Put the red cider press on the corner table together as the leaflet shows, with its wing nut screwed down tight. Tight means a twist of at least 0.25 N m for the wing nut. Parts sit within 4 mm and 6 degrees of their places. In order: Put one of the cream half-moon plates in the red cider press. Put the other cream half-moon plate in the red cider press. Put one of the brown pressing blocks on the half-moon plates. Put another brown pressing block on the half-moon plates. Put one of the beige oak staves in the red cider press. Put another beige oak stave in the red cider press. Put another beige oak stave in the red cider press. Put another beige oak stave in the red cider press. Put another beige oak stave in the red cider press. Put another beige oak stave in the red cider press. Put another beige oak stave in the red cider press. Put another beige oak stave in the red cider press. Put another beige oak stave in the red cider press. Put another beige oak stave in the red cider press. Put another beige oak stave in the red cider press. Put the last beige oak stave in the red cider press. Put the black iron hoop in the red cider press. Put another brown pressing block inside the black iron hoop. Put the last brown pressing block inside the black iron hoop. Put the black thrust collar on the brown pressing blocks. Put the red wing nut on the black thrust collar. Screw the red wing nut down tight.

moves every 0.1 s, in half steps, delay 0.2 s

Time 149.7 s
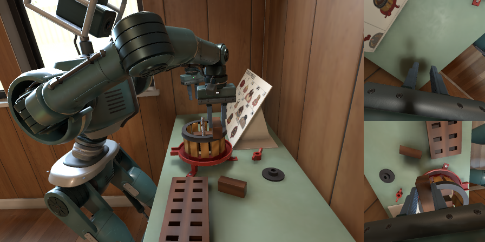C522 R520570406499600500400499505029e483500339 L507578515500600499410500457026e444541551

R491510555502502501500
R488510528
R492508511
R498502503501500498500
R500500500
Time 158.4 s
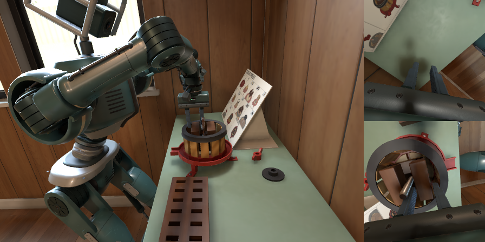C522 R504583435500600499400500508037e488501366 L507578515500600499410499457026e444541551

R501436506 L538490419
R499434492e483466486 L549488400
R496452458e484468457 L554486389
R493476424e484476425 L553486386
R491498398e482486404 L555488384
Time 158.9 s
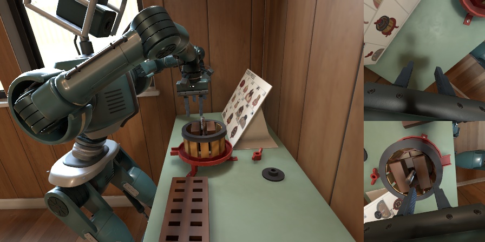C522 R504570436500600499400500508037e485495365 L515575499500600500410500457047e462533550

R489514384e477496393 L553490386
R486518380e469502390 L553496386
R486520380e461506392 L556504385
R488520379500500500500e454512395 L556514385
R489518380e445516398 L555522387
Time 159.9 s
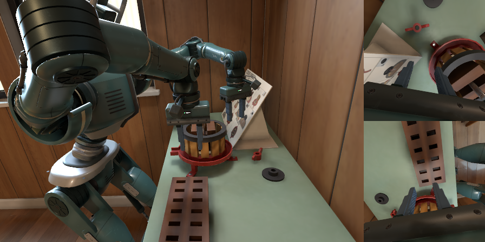C522 R498574378500600500400500508037e463497311 L544578439500600500410500457047e514515504

R492512414e439528455 L554548396
R494510439e456520472 L551548399
R496506461e471514482 L546550410
R498502482e487504494 L536552435
L524550463
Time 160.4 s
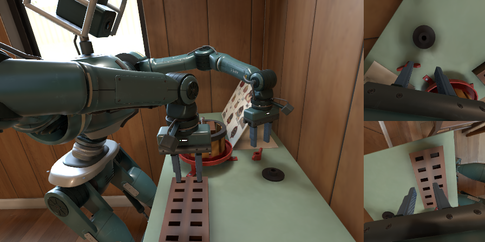C522 R495578349500600500400500507037e444505296 L559592407499600500410499457047e521525470

R502500501500500500500 L515544486
L507536497
L502520501498500499500
hold
hold
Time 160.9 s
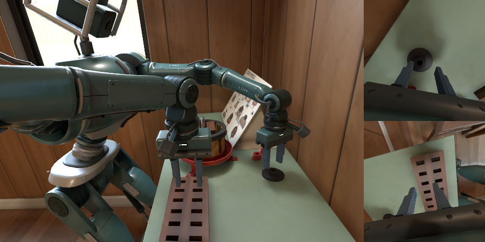C522 R495579347500600500400500508037e443506295 L565605397500600500410500457047e519534455

hold
L508520510
L513538516503498500500
L510540514
L504530505500500500469
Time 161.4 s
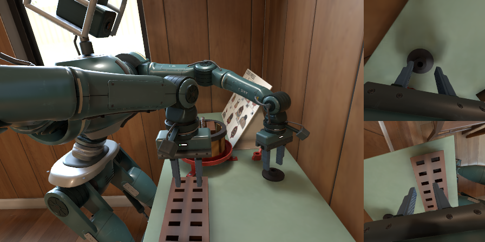C522 R495579347500600500400500508037e443506295 L565607398500600499410500457047e519536455

L502516501
L500508500
hold
L500502500
R500500500
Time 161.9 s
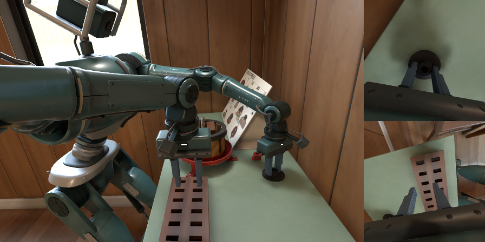C522 R495579347500600500400500508037e443506295 L567614400500600500410500457032e519540454

hold
L500498500
L493478503
L484452508
L469426520
L450410529
L440402533e505422577
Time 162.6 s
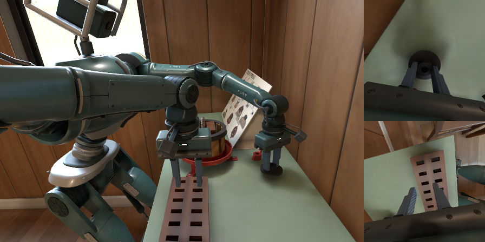C522 R495579347500600500400500508037e443506295 L565609401500600500410500457032e520536458

L436400536
L434404539
L431408542
L426414543
L419422546499502502500
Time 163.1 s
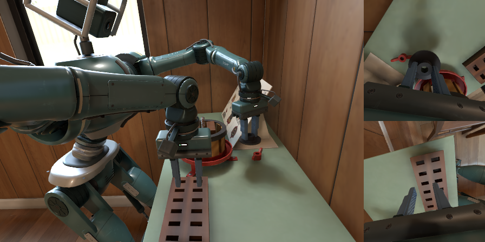C522 R495579347500600500400500508037e443506295 L549584410501600500410501457032e521517478

L411436550
L407448552
L411462550
L422476545e474480550
L441492535
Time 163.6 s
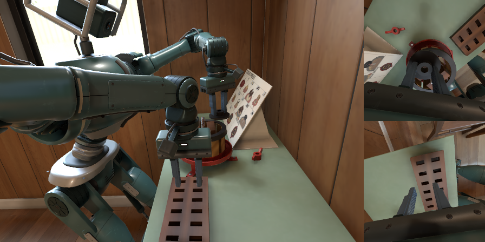C522 R495579347500600500400500508037e443506295 L523563424501600499410501457032e514506497

L462504522
L481516509
L494522501
L500514500
hold
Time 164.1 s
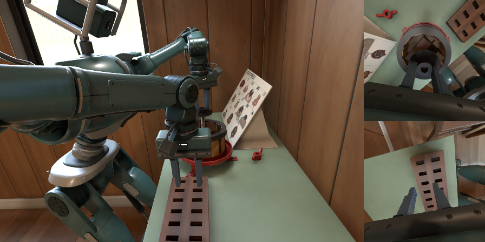C522 R495579347500600500400500508037e443505295 L512564431501600499410500457032e510504506

hold
L500500500
L500502500502498501500
L498506499
L498508499
L500510500
